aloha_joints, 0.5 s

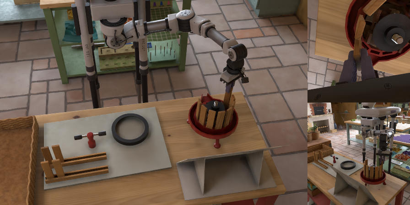R joints -91 100 85 72 82 97 -12, 594 499 230, 0 0 -100, 50 -86 0, 9. Torso joints 676. Base. Camera 1698 -50 1439, -66 11 -74, 16 99 0
[-1.595, 1.748, 1.491, 1.264, 1.428, 1.702, -0.211, 0.08, 0.676, 0.000, 0.000, 0.000]

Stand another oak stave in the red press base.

[-1.599, 1.731, 1.504, 1.277, 1.440, 1.683, -0.217, 0.00, 0.676, 0.000, 0.000, 0.000]
